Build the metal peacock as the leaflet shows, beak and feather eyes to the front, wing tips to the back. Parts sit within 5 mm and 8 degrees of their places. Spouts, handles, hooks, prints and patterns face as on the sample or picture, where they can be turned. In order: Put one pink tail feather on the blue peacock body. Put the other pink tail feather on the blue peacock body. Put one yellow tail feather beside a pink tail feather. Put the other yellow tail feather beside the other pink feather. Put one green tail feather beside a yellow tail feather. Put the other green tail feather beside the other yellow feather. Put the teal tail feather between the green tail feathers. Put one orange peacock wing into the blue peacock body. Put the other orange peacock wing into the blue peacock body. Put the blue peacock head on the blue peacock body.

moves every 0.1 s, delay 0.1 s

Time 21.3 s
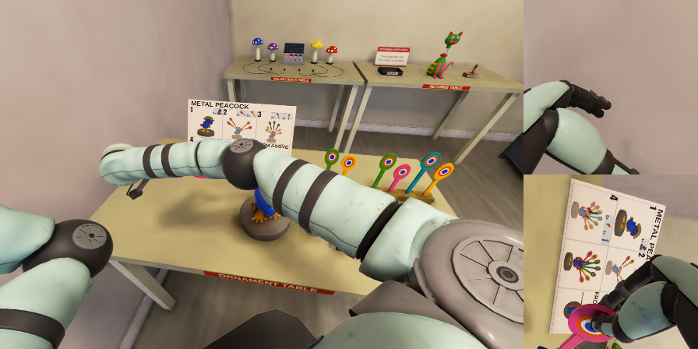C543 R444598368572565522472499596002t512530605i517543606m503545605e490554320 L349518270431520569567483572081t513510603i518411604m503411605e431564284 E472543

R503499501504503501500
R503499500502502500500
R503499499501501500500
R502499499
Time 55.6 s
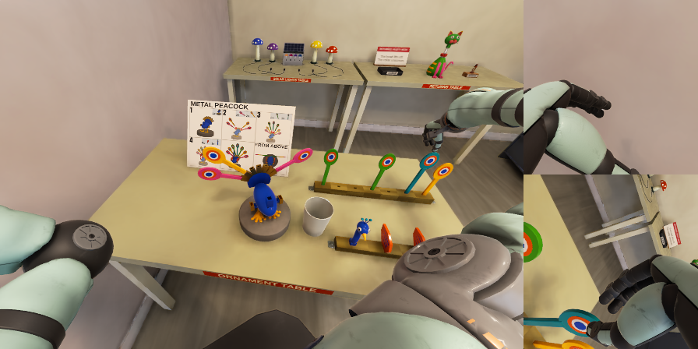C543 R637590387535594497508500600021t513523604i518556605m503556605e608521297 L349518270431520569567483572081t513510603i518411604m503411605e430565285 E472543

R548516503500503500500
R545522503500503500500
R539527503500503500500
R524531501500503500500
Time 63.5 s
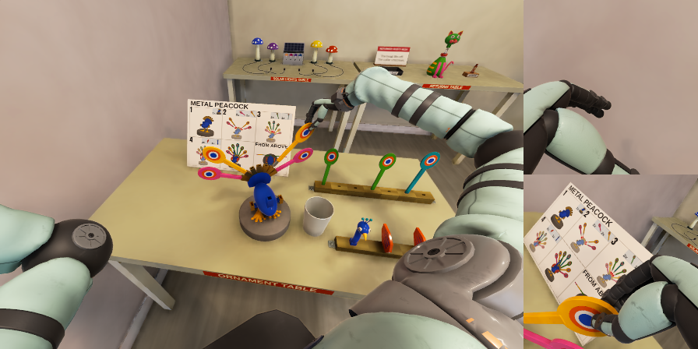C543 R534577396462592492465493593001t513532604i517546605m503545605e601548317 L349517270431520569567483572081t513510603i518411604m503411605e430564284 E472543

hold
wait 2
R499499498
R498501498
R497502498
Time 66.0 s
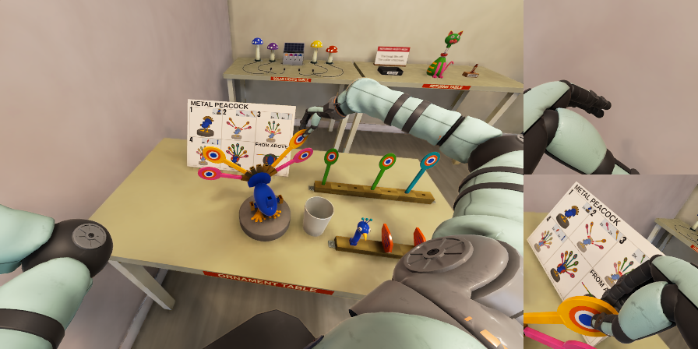C543 R530582395462592493465493593001t513532604i517546605m503545605e600550318 L349517270431520569567483572081t513510603i518411604m503411605e430564284 E472543

Rt500499500i500501500m500501500
R499498498t500498500i500502500m500502500
Rt500498500i500502500m500503500
Rt500495500i500506500m500507500
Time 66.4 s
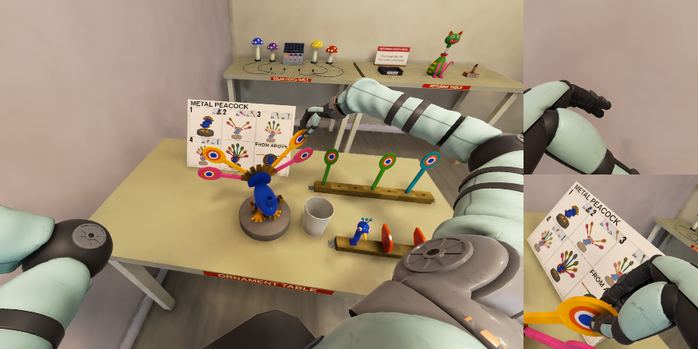C543 R530582394462592493465493593006t513529604i518548605m503547605e600550318 L349517270431520569567483572081t513510603i518411604m503411605e430564284 E472543

Rt500496500
hold
hold
R501497499t500498500i500502500m500502500
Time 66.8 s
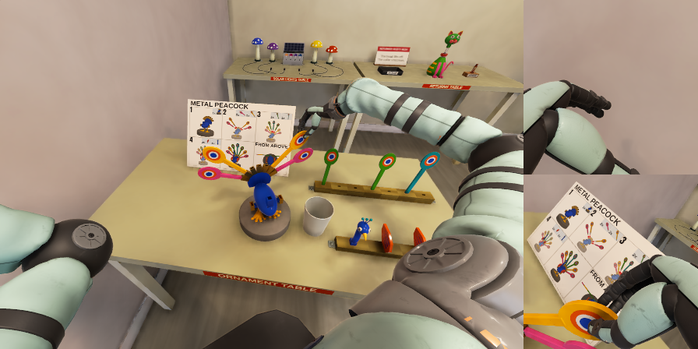C543 R530582394462592493465493593015t513525604i518553605m503553605e600550318 L349517270431520569567483572081t513510603i518411604m503411605e430564284 E472543

R506491500i500502500
R512485502t500498500i500502500m500502500
R521488505500504499500
R528497506499509497500
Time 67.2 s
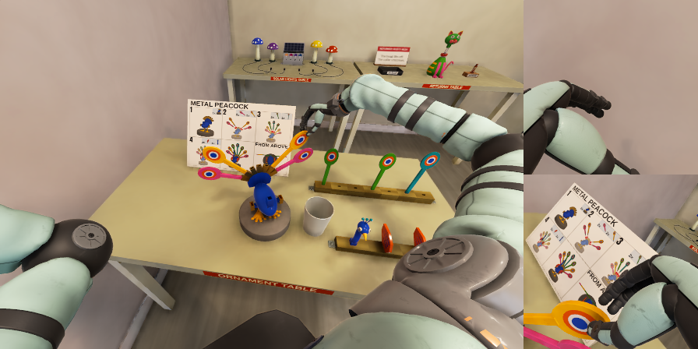C543 R533579395462592493465493593019t513524604i518555605m503555605e601549317 L349517270431520569567483572081t513510603i518411604m503411605e430564284 E472543

R532511506499513495500
R532524507498516495500
R531528507498518495500
R530529507498518494500
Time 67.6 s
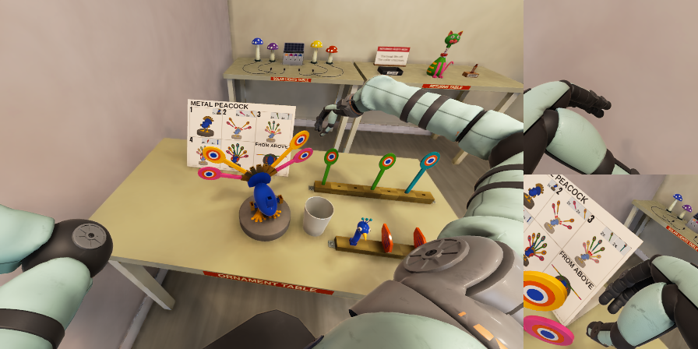C543 R548586400467594498485497599020t513523604i518556605m503556606e604545313 L349517270431519569567483572081t513510603i518411604m503411605e430564285 E472543

R530528507499518494500
R528528506499517494500
R520529504499512496500
R510529501499506497500
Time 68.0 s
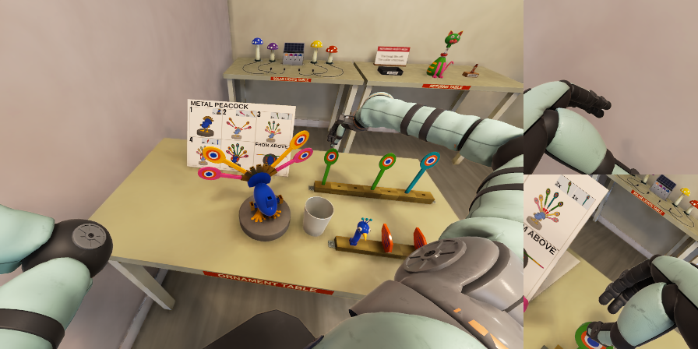C543 R561599403474597503511500599020t513523604i518556605m503556606e604548313 L349517270431520569567483572081t513510603i518411604m503411605e430564284 E472543

R503525499
R501519499
R500509498501501500500
R499501498
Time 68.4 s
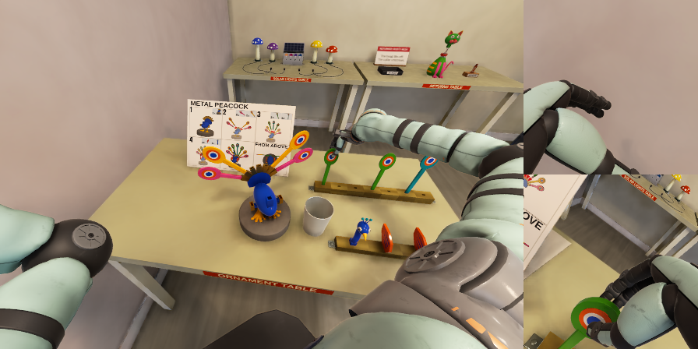C543 R563610404476597503514500599020t513523604i518556605m503556606e604553314 L349517270431520569567483572081t513510603i518411604m503411605e430564284 E472543

R499498498500500500500
hold
hold
Rt500502500i500497500m500497500
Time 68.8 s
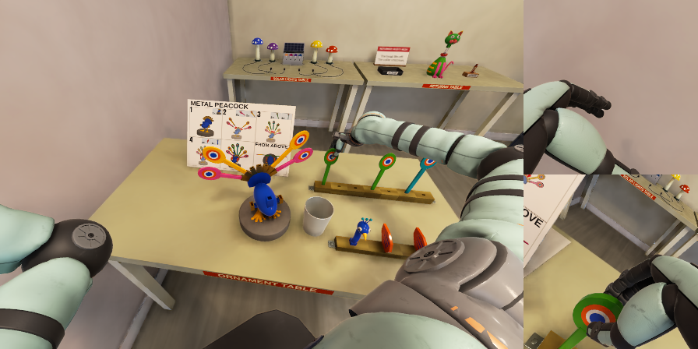C543 R563610404476597503514500599020t513523604i518556605m503556606e604553314 L349517270430520569567483572081t513510603i518411604m503411605e430564284 E472543

Rt500505500i500495500m500494500
Ri500495500
Rt500504500i500495500m500494500
Rt500503500i500495500m500494500
Rt500503500i500495500m500494500
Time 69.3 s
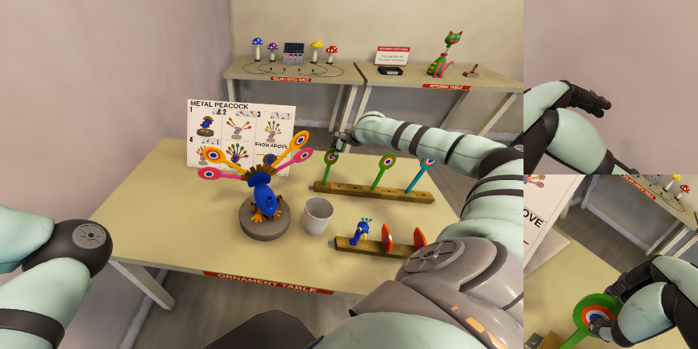C543 R563610404476597503514500599010t513528604i518551605m503550606e604553314 L349517270431520569567483572081t513510603i518411604m503411605e430564284 E472543

Rt500504500i500494500m500494499
Rt500502500i500494500m500498499
Rt500503499i500498499m501498499
Rt501508497i500496497m501497498
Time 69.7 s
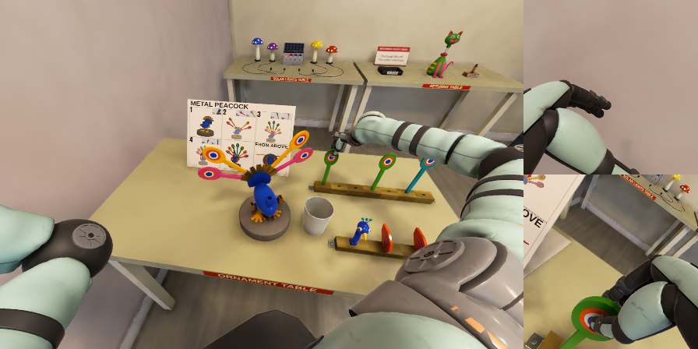C543 R563610404476597503514500599004t513529605i518545606m503545606e604553314 L349517270431520569567483572081t513510603i518411604m503411605e430564284 E472543

Rt501513495i499494496m501495498
hold
R499496498t501512496i499493497m500495498
R499490498
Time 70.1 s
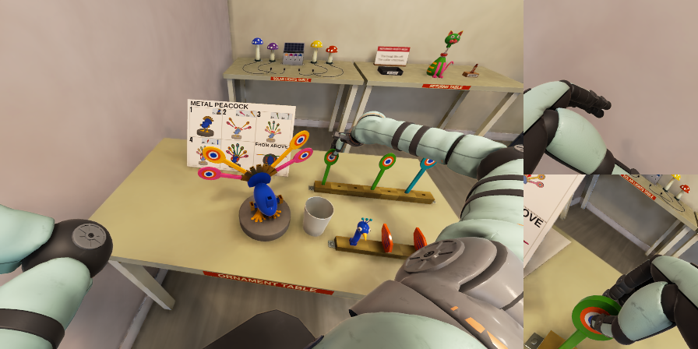C543 R563610404476597503514500599002t513531604i517545605m504545606e604553314 L349517270431520569567483572081t513510603i518411604m503411605e430564284 E472543

R499482498
R497476496
R494472492500499499500
R484470483500497497500
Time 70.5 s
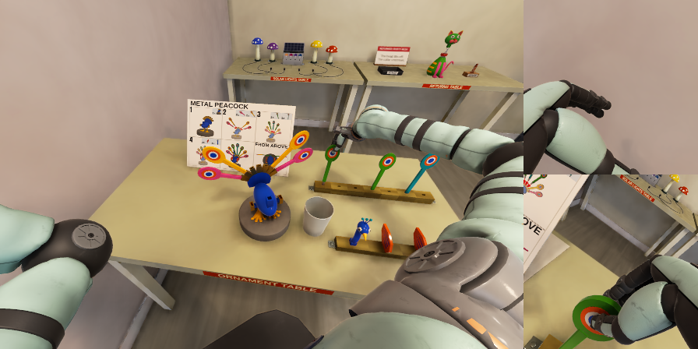C543 R562603403476597503514500599001t513531604i517545605m504545606e604548313 L349517270430520569567483572081t513510603i518411604m503411605e430564284 E472543

R474469475500495496500
R468469471500494496500
R465468470500494496500
R464468472500494495500
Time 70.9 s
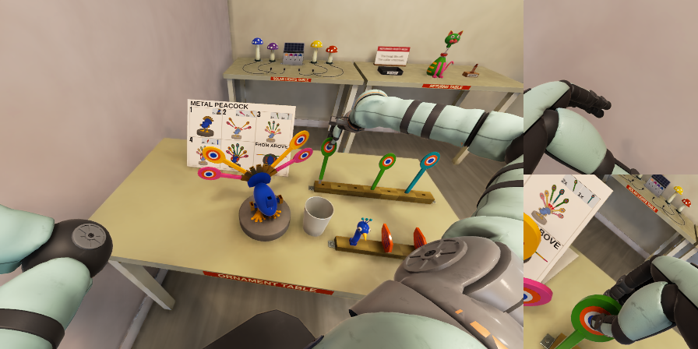C543 R553592395481598503508499600001t513531604i517545605m504545606e605541311 L349517270430520569567483572081t513510603i518411604m503411605e430564284 E472543

R464469473500494495500
R462469475500494495500
R460470478500494495500
R459470481500493495500
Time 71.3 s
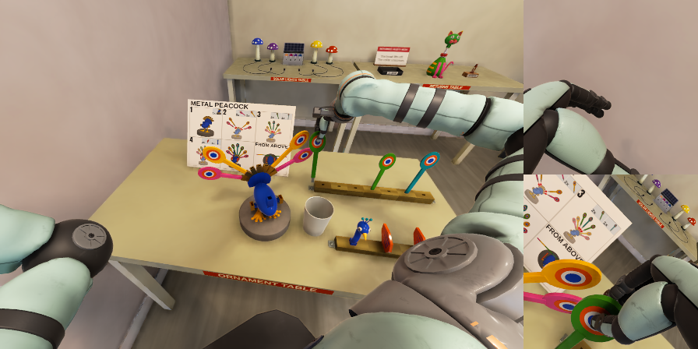C543 R538579384489599502499498600001t513531604i517545605m504544606e603538314 L349517270430520569567483572081t513510603i518411604m503411605e430564285 E472543

R457470483500493496500
R455472486500494496500
R453473490500494495500
R452476493501494495500
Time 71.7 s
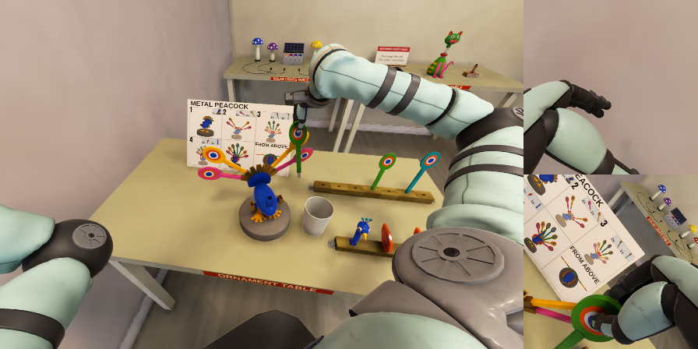C543 R519567377495600501490498599001t513531604i517545605m504545606e591542326 L349517270430520569567483572081t513510603i518411604m503411605e430564284 E472543

R451479494501494495500
R450482495501494496500
R448486496501494496500
R448490497500494495500
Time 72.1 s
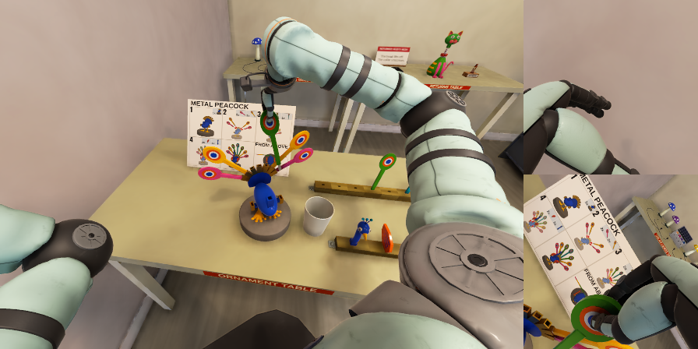C543 R495557375504600502480499598001t513531604i517545605m504545606e565538339 L349517270430520569567483572081t513510603i518411604m503411605e430564284 E472543

R448495498500494495500
R453502499501495496500e451506507
R462507500501496497500e462510503
R481512501501497499500
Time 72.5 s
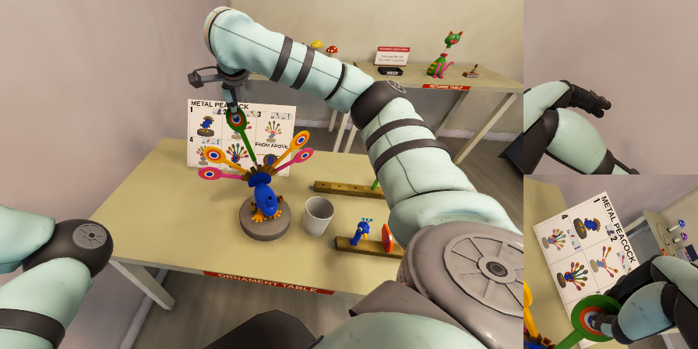C543 R474557374511599502472501596001t513531604i517545605m504545606e545538342 L349518270431520569567483572081t513510603i518411604m503411605e431564284 E472543

R498514501
R504506500
hold
hold
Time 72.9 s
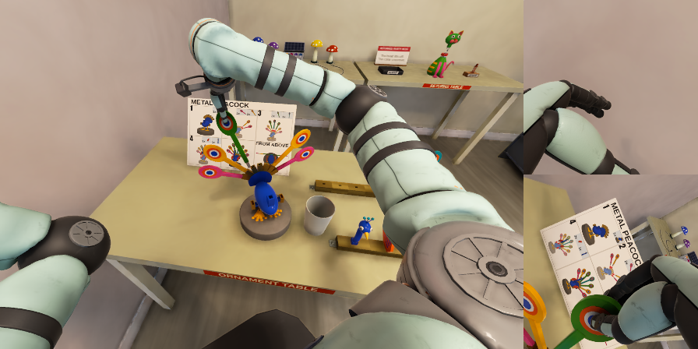C543 R472560375512599504470500595001t513531604i517545605m504545606e544540342 L349516270431520569567483572081t513510603i518411604m503411605e430563284 E472543

hold
hold
hold
R500499499
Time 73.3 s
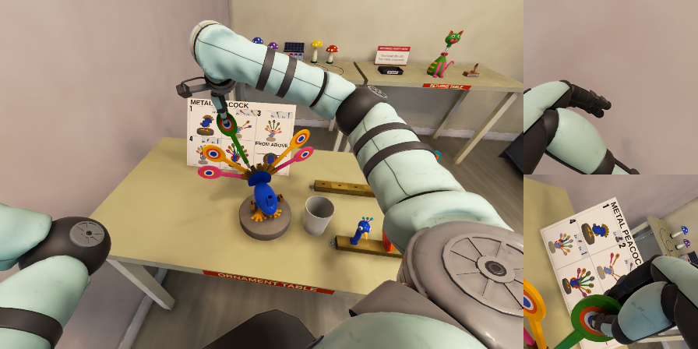C543 R472560375512599503470500595001t513531604i517545605m504545606e544540342 L349516270431520569567483572081t513510603i518411604m503411605e430563285 E472543

hold
hold
hold
hold
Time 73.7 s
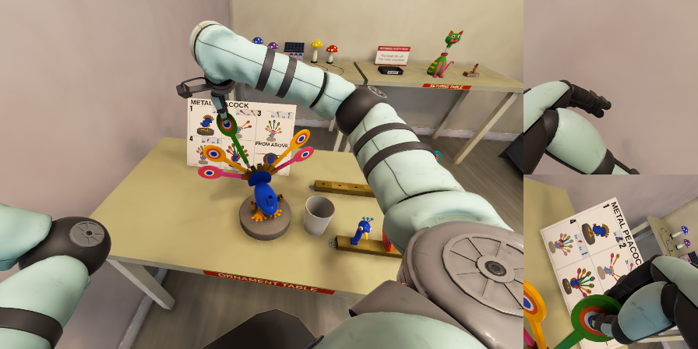C543 R472560375512599503470500595001t513531604i517545605m504545606e544540342 L349516270431520569567483572081t513510603i518411604m503411605e430563285 E472543

hold
R499500500500498498500
R499501502501496497500
R500501502501496497500
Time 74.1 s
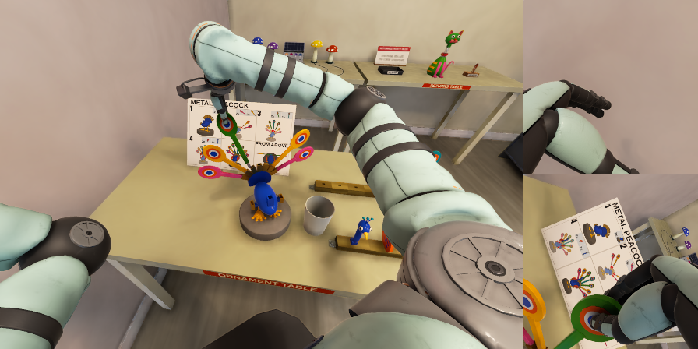C543 R472561376513599504468501595001t513531604i517545605m504545606e544540342 L349516270431520569567483572081t513510603i518411604m503411605e430563285 E472543

R501501500501497498500t500512496i500494498m500495497
R501501499
hold
hold
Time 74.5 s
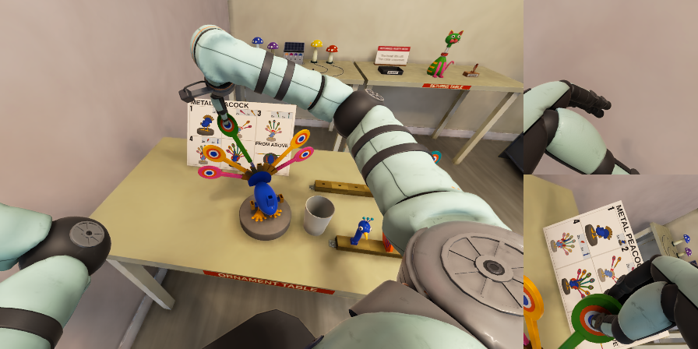C543 R472562377516599505465500594001t513531604i518546605m503545605e544541342 L349516270431520569567483572081t513510603i518411604m503411605e430563285 E472543

hold
hold
hold
R501498499
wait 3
R500498498500498501500
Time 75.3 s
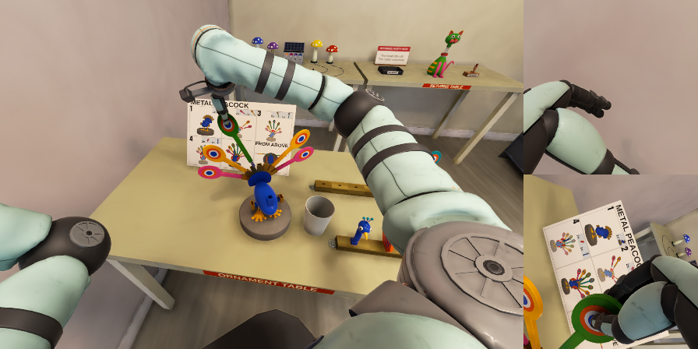C543 R472562377516599505465500594001t513531604i518546605m503545605e544541342 L349516270431520569567483572081t513510603i518411604m503411605e430563285 E472543

R500497498501497502500
R501498498501498502500
R501499498500499502500
hold
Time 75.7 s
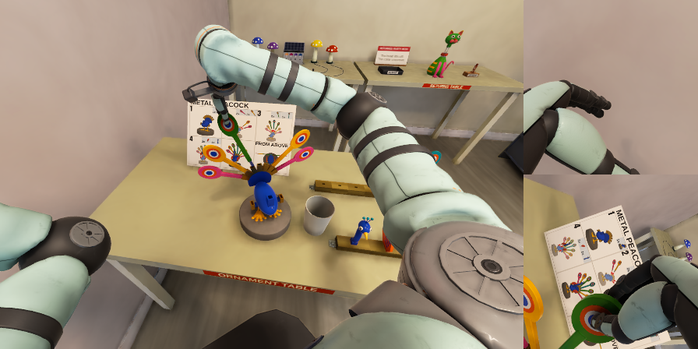C543 R472562377513599507462499592001t513531604i518546605m503545605e545542342 L349516270431520569567483572081t513510603i518411604m503411605e430563285 E472543

R500499499500499501500
hold
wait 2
R500499498
R500500498
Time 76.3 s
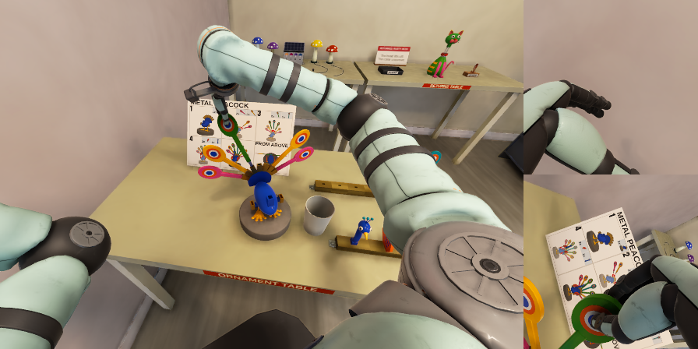C543 R472562377512599506461499592001t513531604i518546605m503545605e546543342 L349516270431520569567483572081t513510603i518411604m503411605e430563285 E472543

R501502498
R502504499
hold
hold
